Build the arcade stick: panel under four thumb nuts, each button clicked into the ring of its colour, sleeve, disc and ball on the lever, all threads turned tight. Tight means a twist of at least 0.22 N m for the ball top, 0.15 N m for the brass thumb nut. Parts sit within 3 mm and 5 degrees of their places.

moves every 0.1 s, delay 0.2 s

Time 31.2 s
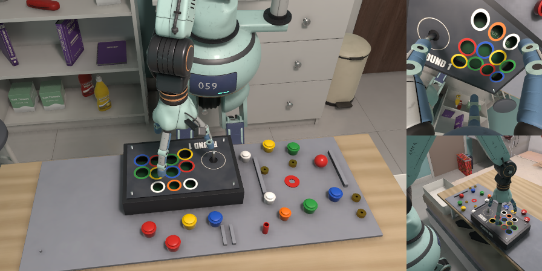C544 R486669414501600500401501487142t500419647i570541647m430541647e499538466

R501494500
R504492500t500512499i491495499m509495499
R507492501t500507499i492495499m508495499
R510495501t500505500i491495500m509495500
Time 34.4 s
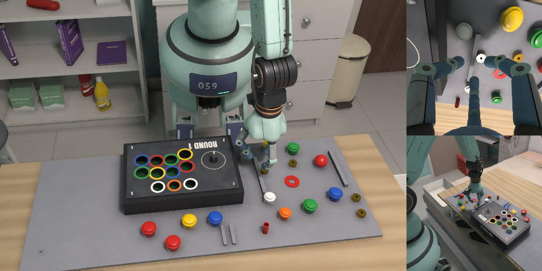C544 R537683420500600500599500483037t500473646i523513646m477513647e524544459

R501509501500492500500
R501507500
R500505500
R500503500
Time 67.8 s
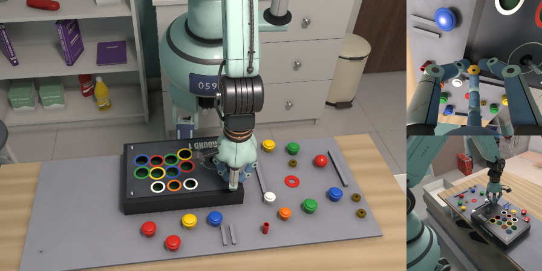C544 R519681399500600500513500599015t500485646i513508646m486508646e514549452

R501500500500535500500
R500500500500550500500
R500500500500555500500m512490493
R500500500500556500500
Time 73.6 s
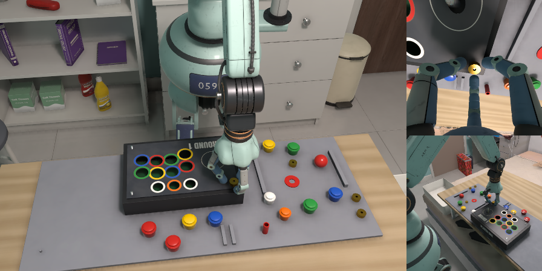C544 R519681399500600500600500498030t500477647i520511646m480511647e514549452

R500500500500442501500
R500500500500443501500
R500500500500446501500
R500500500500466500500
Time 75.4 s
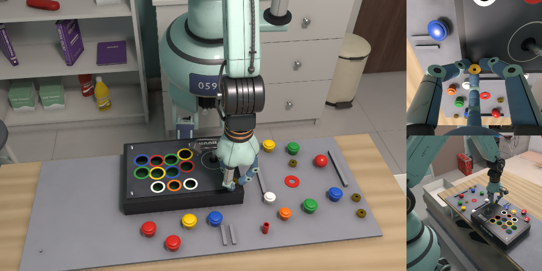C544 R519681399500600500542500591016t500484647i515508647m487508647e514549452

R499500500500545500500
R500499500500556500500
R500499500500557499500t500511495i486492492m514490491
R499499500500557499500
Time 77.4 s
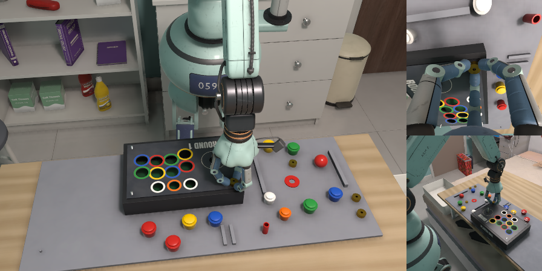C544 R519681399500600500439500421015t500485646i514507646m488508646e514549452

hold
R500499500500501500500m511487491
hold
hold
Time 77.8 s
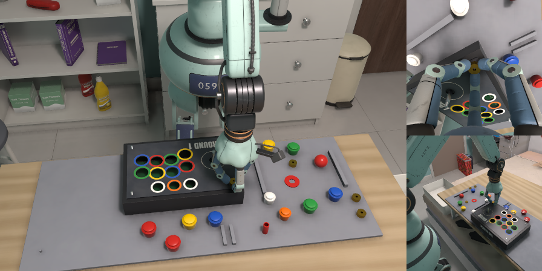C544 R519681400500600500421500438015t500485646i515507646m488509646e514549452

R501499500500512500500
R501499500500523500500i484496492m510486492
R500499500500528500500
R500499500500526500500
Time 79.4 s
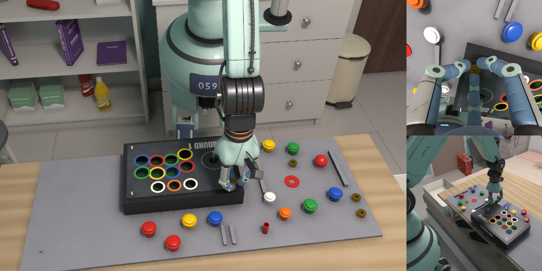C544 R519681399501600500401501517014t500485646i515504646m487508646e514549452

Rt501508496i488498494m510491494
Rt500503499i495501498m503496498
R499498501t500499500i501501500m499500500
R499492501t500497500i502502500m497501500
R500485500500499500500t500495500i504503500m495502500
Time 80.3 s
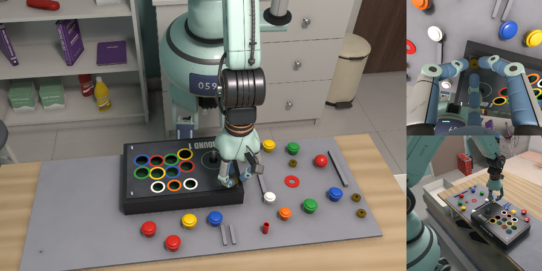C544 R519675400500600500400500508027t500479646i519507646m482511646e514546456

R521502513500467501500
R524506516500464501500
R525509516500462500500
R525510516500460500500
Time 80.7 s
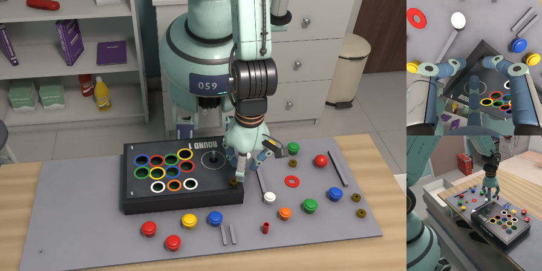C544 R527674404500600500407499463031t500476646i521511647m480512647e518544458

R525511517501459500500
R525510517501458500500
R525510517500457500500
R526511516500458499500
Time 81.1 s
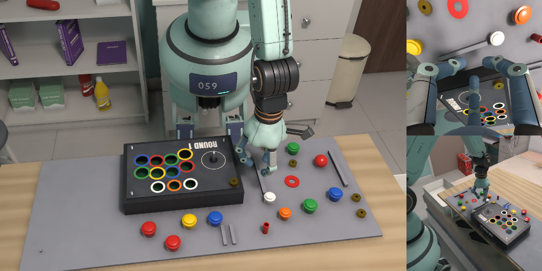C544 R537679412500600500445500416031t500476646i521511647m480512647e524545459

R525510516500460500500
R525510516500461500500
R524510516500463500500
R523510515500465500500
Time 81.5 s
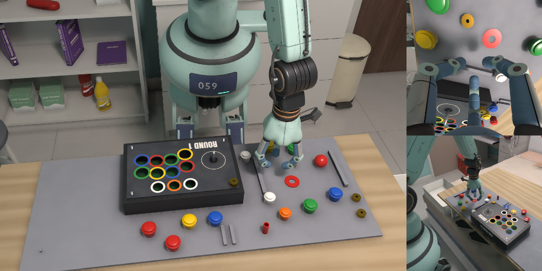C544 R548683419500600499505499400031t500476646i521511647m480512647e530546459

R519509513501469500500
R516509510501473500500
R511508507500480500500
R507506504500488499500
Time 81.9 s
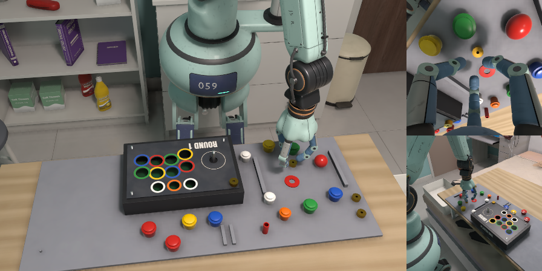C544 R557687425500600500552500414031t500476646i521511647m480512647e536548459

R503503503500494499500
hold
R500500500
hold
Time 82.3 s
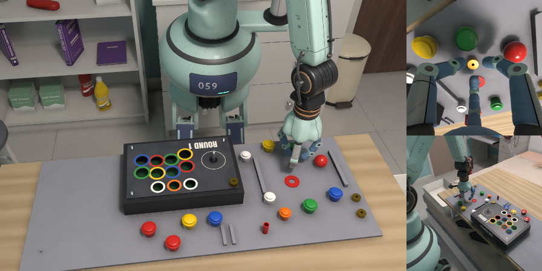C544 R560689426500600500565500424031t500476646i521511647m480512647e538549459

R500502499
R498509499
R497515499
R498511499
hold
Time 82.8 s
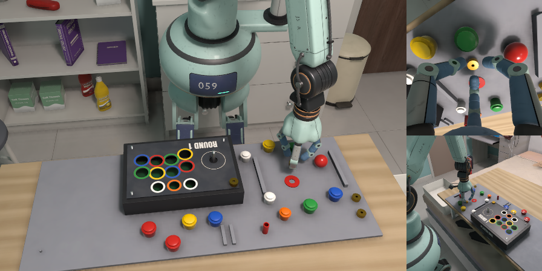C544 R559692426500600500565500424031t500476646i521511647m480512647e538552457

hold
hold
Rt500505500i495498500m504497500
hold
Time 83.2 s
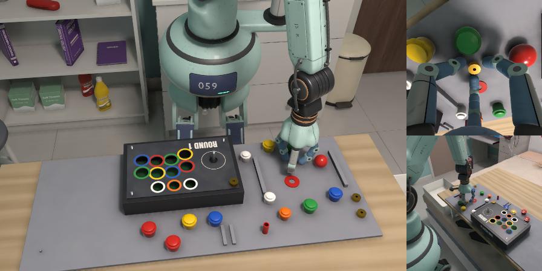C544 R559694426500600500565500424031t500476646i521511647m480512647e538552456

Ri495498500m504498500
Rt500505500i495497500m505498500
Rt500505500i495497500m505498500
Ri495497500m505497500
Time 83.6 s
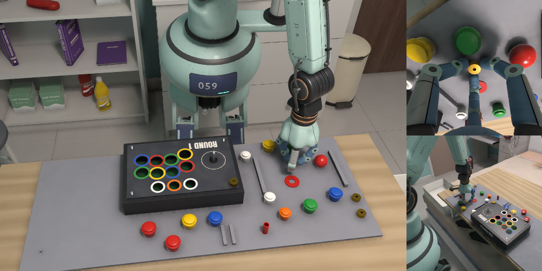C544 R559694426500600500565500424021t500482646i516509647m484509647e538552456

Rt500501500i498499499m501499500
Rt500505497i493496495m506496496
Rt500510495i487492492m512493493
Rt500513493i484490490m516491490
R499498500t500512494i485491491m515492491
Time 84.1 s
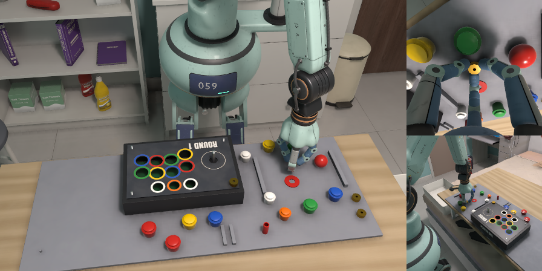C544 R559694426500600500565500424016t500484647i514508647m486508647e538552456

R497495501t500508497i489494495m511494495
R493492502m510494495
R489490503
R485489503500499500500t500508496
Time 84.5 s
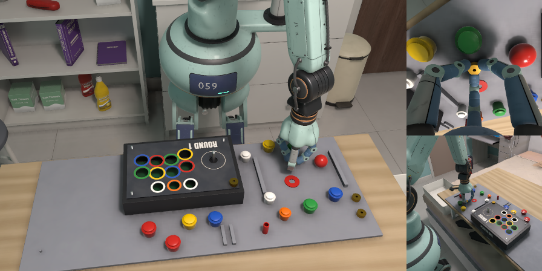C544 R558692426501600500565499424015t500484646i513507646m487508646e537551457

R480489504500496501500
R477489504500488501500
R476490505500477500500
R475489505500467500500i488493494m512494494
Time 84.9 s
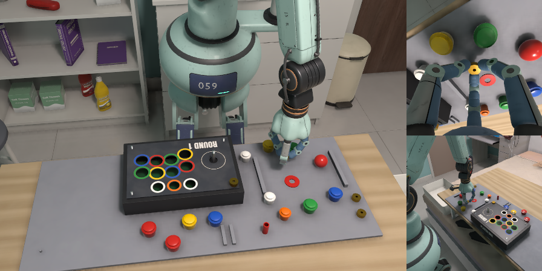C544 R551688428500600500569500427015t500484646i513508647m486508646e532546460

R475489505500460501500t500510496i487492493m513493493
R475489506500455501500t500511495i485492492m514492492
R475489506500451501500i485491491m515492491
R474489505500447501500t500511494
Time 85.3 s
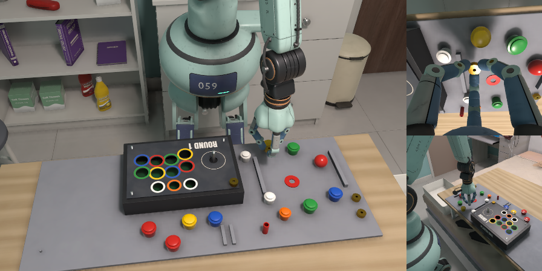C544 R542684430501600499593499463015t500485646i513508647m486508646e526542463

R475489505500446501500
R476489505500448501500
R475489506500449501500
R476490505500452501500t500511495i484493491m514490492
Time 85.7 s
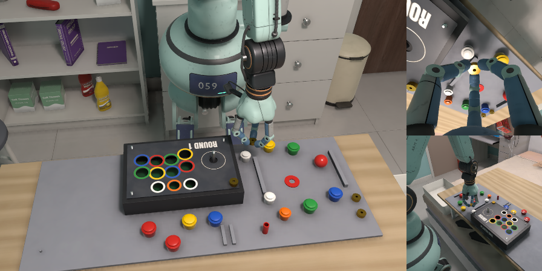C544 R530678432501600500589500545014t500485646i514507647m487508646e518536468

R478491504500454501500
R480493504500460501500
R483494504500468501500
R487497503500478501500
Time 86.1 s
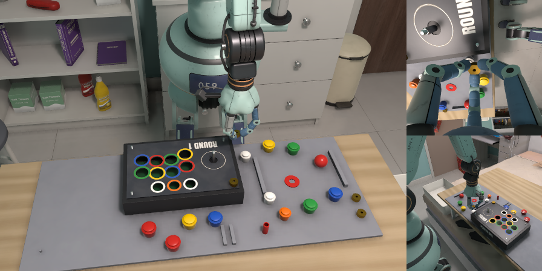C544 R520674435500600500539500592015t500485646i513507646m487508646e513533472

R491500502
R495501501
R498500500500500500500
Ri485494492m515491491
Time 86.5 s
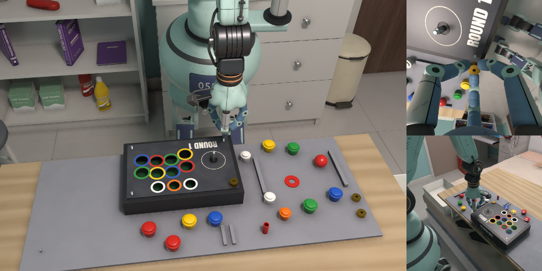C544 R515673436500600500514500599015t500485646i513507646m486508646e511532473

hold
hold
R500507500
R499513500
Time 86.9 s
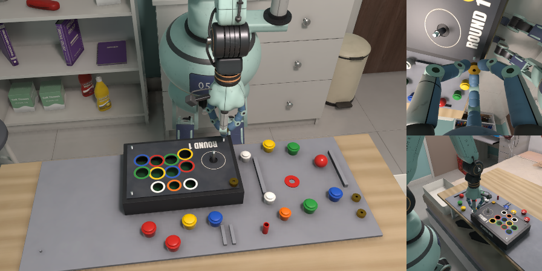C544 R514673436500600500514500599015t500485646i513508646m486508646e511532473

R499515500t500508497i490495495m511494495
R500512500
R500508500m511494494
Rt500508496
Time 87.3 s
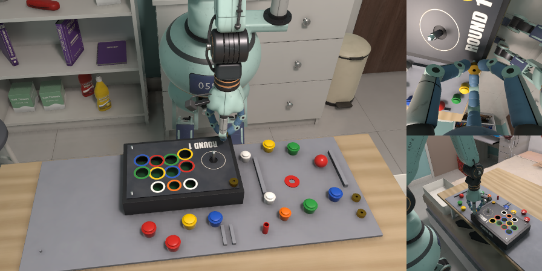C544 R514678436500600500514500599015t500484646i513508647m486507647e512535468

hold
hold
R500501500500503500500
R500503500500509500500
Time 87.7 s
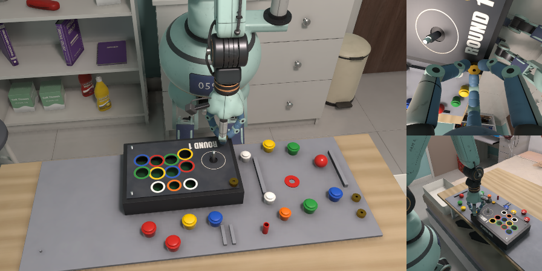C544 R514679436500600500514500599015t500484646i513508647m486507647e512536467

R500502500500528500500
R500501501500548499500
R500501501500558499500t500509496i488495494m512493493
R500501501500560500500t500510495i486494493m514492492
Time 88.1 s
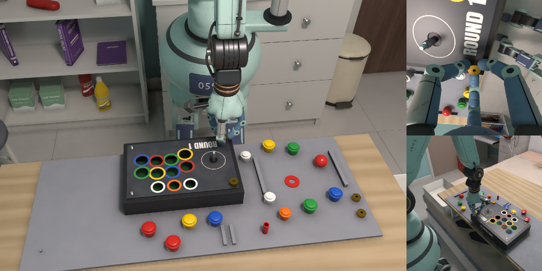C544 R514680436500600500533500594015t500485646i513507647m486508646e512536467

R501501501500559500500t500511494i485494492m515491491
R501501501500560499500
R500500500500561499500
R500500500500559499500
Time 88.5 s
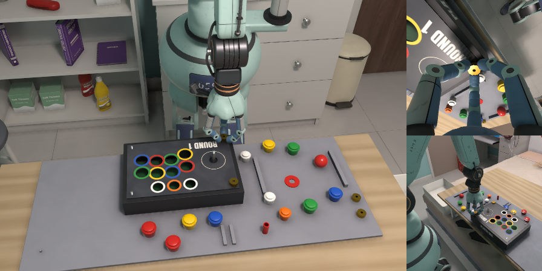C544 R514680436500600499593501536015t500485646i513507646m487508646e512536467

R501500500500560500500
R501500500500560500500
R501500500500560499500
R501500500500560499500
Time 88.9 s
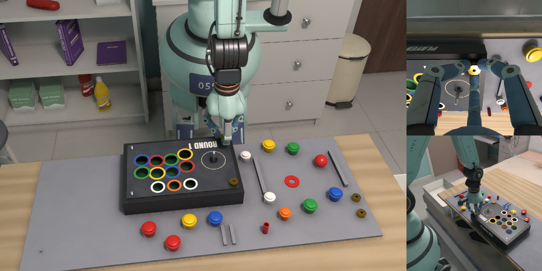C544 R514680436500600499586500449014t500485646i513507646m487508646e512536467

R501500500500561499500
R501500500500560499500
R500500500500560499500
R500500500500560500500
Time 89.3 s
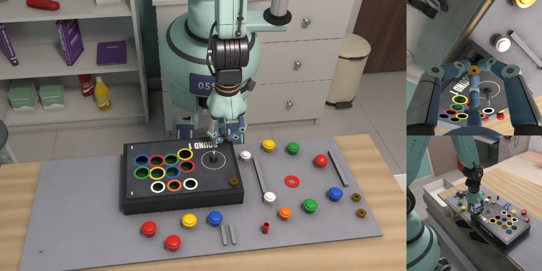C544 R514680436500600500504500400014t500485646i513507646m486508646e512536467

R500500500500561500500t500511495i484495492m515490491
R500500500500561499500
R500500500500560499500
R500500500500560500500
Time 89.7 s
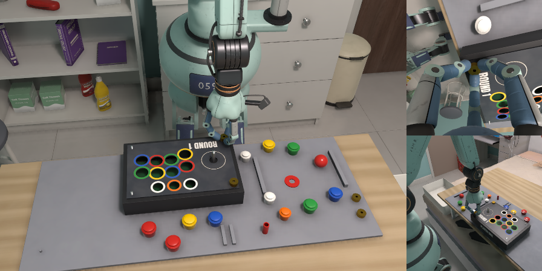C544 R514680436500600500425500434014t500485646i513507646m487508646e512536467

R500500500500561500500
R500500500500560499500
R500500500499560499500
R500500500500560500500
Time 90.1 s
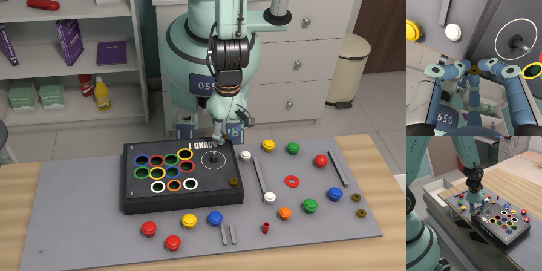C544 R514680435500600500400500506014t500485646i513508646m486508646e512536467

R500500500500559500500
R500500501500556500500
R500500501500535500500
hold
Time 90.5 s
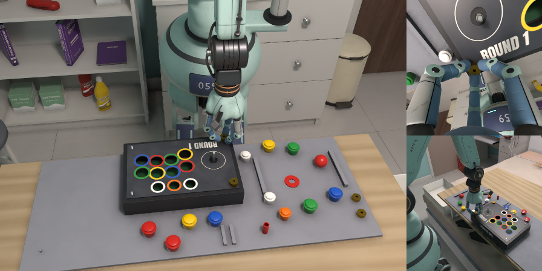C544 R514680435500600500451500587014t500485646i513508646m486508646e512536467

R500500500500502500500
hold
Rt500508496i488496494m511492493
Rt500503499i496499498m504497498
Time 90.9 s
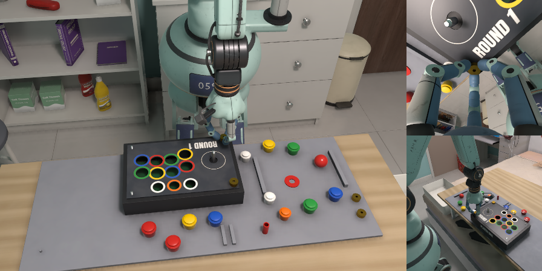C544 R514680435500600500470500596015t500485646i513508646m486508646e512536467

R501500500500496500500t500499500i501501500m499501500
R501500500500477500500t500497500i503502500m497502500
R500500501500456500500t500495500i504502500m496502500
R500501501500447500500t500494500i505503500m495503500
R500501500500444500500t500496500i504502500m497502500
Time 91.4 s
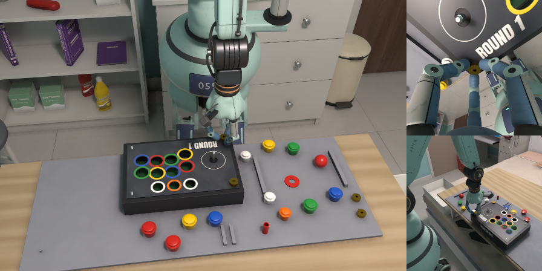C544 R514680436500600500441500581021t500482646i516509647m484510646e512536467

R500500500500444501500
R500500500500443501500
R500500500500444500500
R500500500500445500500
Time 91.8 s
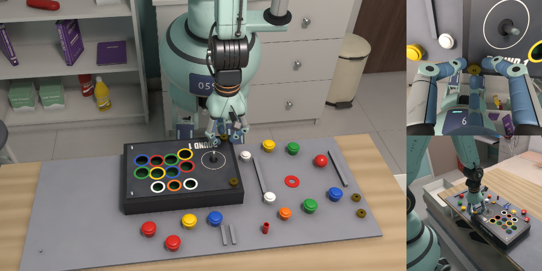C544 R514680436499600500400500510029t500478646i519511647m481511646e512536467

R500500500500445500500
R500500500500444501500
R500500500500444501500
R501500500500444500500
